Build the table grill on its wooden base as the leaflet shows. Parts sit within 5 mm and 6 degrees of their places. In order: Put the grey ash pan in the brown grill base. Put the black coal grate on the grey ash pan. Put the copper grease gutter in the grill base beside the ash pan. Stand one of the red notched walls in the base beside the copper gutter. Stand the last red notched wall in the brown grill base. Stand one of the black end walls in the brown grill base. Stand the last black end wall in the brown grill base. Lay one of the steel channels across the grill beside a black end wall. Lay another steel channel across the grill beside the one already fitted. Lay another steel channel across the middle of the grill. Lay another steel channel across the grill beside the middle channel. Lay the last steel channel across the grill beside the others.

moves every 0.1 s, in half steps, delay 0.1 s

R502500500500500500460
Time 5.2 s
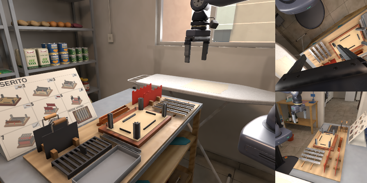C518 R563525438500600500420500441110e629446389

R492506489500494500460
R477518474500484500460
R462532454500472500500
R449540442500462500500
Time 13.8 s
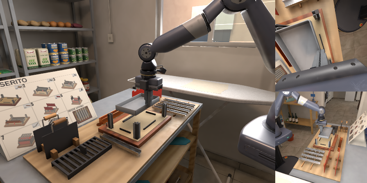C518 R510572422501600500581499442003e579468401

hold
hold
R502508502503502504500
R502522502
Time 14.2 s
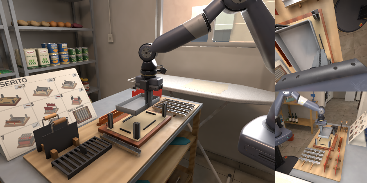C518 R510573422500600500581500442003e579468401

R502536500
R502548500500500502500
R502558500
R502562500
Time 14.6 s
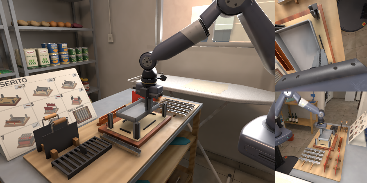C518 R510584422500600500581501441003e575472403

R502552500
R502536500
R502520500
R502510500
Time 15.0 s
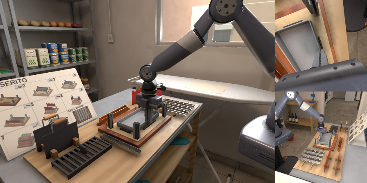C518 R510594422499600500581501441003e570477404

hold
hold
R502496500
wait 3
R502498500500500500511
hold
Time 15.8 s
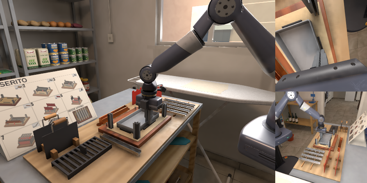C518 R510594421500600500581501441003e570477404

hold
hold
hold
hold
R502472502
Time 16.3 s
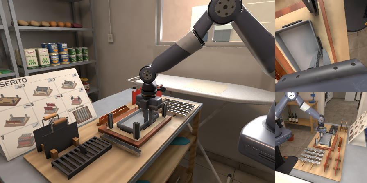C518 R510594421500600500581500441014e570477404

R500446502500504502500
R494442501500524502500
R488454502500546500500
R482466503500556498500
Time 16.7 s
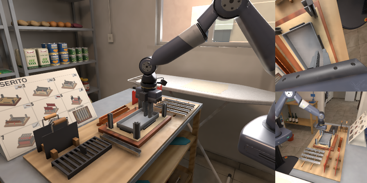C518 R508583422499600501569501428014e574473403

R482476503500558500500
R482484503500558500500
R482484503500560500500
R482486503498558500500
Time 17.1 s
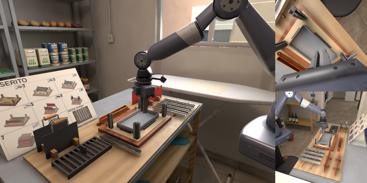C518 R504579423500600501531501405014e573474403

R482488503498558500500
R484488503500558500500
R484488503500556500500
R482488503500558500500
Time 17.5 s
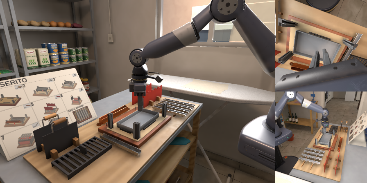C518 R500576423500600500488500401014e571476403

R482488503500558500500
R482488503500558502500
R482488503500558502500
R482488503498558502500
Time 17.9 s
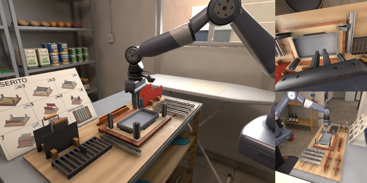C518 R495574424500600500446500416014e569479403

R484490503498554500500
R488490502500544500500
R490492502500532500500
R496494501500516500500
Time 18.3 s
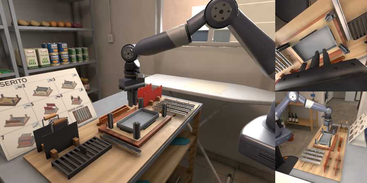C518 R492573424500600500421500439014e567481404

hold
hold
B501501501
B505505510
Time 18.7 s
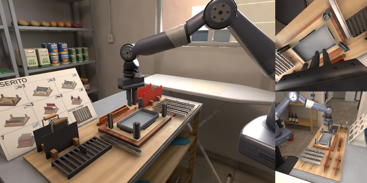C518 R491572424500600500420500440014e567481404

B513513526
B522523542
B528530554
R500502500500502500500 B531533561
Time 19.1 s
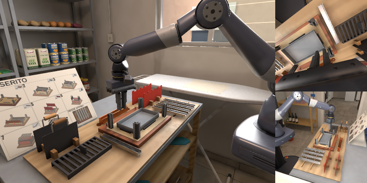C518 R474572407500600500428500431014e551481396

B532533562
B529531558
B524526548
B516517532
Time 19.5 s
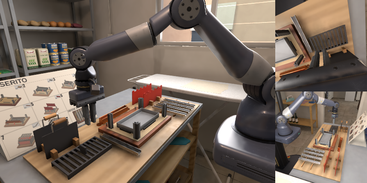C518 R452573379501600500440500420014e530481381

B508508515
hold
hold
hold
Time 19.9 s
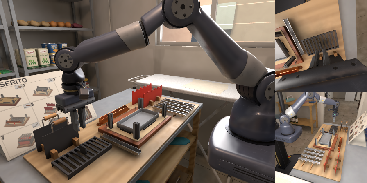C518 R450572375500600500442500419014e528481378

R500500498
hold
hold
hold
R501510506500500500519
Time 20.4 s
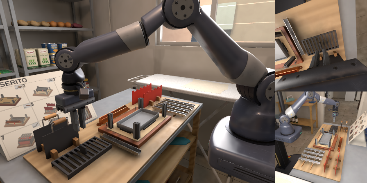C518 R449573374500600500442500419014e528481378

R502524510
R501540508
R502552502
R502564500
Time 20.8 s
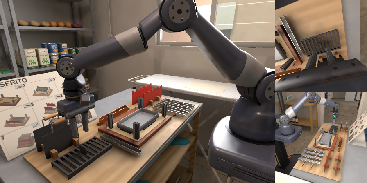C518 R449581376501600500442500419033e525484379

R502570500
R502558502
R502544502
R502524500
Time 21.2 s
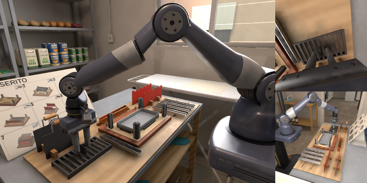C518 R449594376501600500442500419033e521491379

R502514500
hold
hold
hold
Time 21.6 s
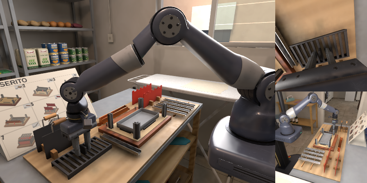C518 R449596376500600500442500419033e520492379

hold
R504498499500500500467
hold
hold
hold
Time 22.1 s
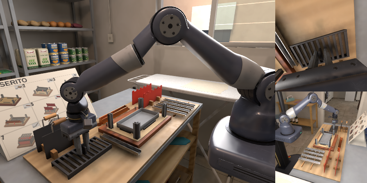C518 R449596376501600500442500419011e520492379

hold
hold
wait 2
R502482500
R502466500
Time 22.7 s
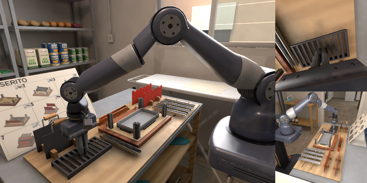C518 R449596376501600500442500419008e521491379

R502448502
R505436505
R512424512
R522420523
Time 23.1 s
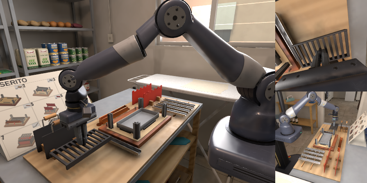C518 R450583377501600500442500419008e525484379

R537426538
R550438552
R560454563
R569468571
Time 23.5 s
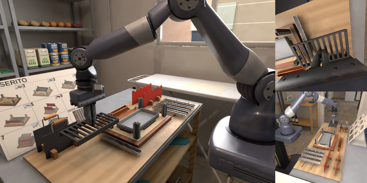C518 R460570387500600499442500419008e535472384

R577482578
R577490578
R579494582
R579496582
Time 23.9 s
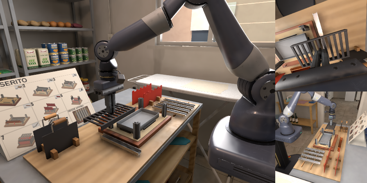C518 R476568405500600499442500419008e546464392

R577496580500500500500
R577496580
R574496574
R569496569
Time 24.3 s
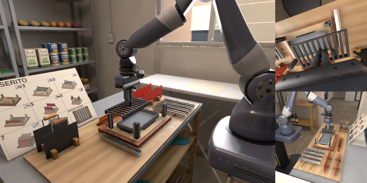C518 R492569422500600499442499419008e556459398

R547496549
R529496529
R515496514
hold
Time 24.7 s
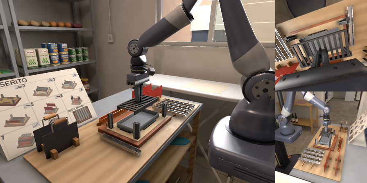C518 R500569430500600499442499419008e560457401

hold
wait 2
R502508498
R501520496
R501534496
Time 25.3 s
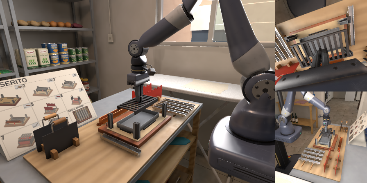C518 R499570430500600499442500419008e558458401

R502544500
R502554500
R502560500
R502550500
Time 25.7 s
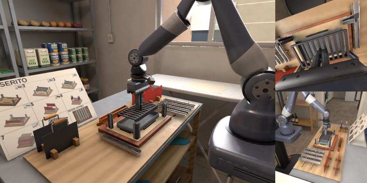C518 R499582429500600499442500419008e552463405

R502534500
R502518500
R504508499
R502500502500500500500
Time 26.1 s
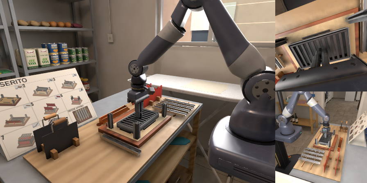C518 R499589429500600500442500419008e548465406

hold
hold
R502496500
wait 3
R502498500500500500516
hold
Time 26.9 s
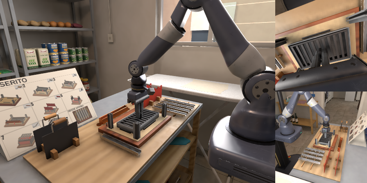C518 R499589429500600500442500419008e548465406

hold
hold
hold
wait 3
R502466502
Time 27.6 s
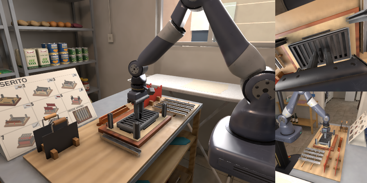C518 R499589429501600500442500419024e548465406

R501434504500496500500
R486438513500476500500
R470460526500456500500
R461486533500448500500
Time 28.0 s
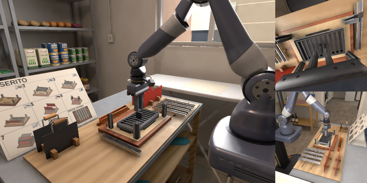C518 R497578431500600500453500412024e552462405

R459500535500444500500
R459510534500442500500
R459514534500440500500
R459518534500440500500
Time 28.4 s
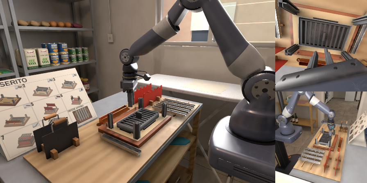C518 R487579439501600500494500400024e546469409

R459520534500442502500
R459520535500442502500
R459518535500442502500
R459518534500438502500
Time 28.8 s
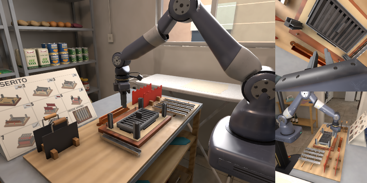C518 R478583447500600500538499408024e539478414

R459520532500436500500
R461518531500438500500
R466514528500446502500
R479510520500468502500
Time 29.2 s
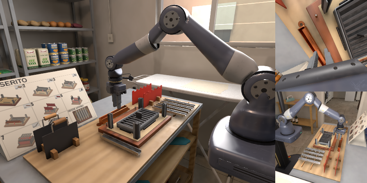C518 R469588453501600499576499435024e533488419

R488506512
hold
hold
R502498500
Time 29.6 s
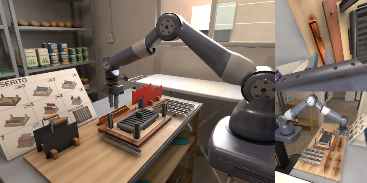C518 R466589456500600499582499442024e531490420

hold
R502502500500500500528
R502510502502500500500
R502522502
R502536500
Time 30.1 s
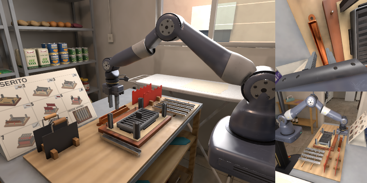C518 R466591456500600500582500442042e531491420

R502544500
R502532500
R502516500
R502504500
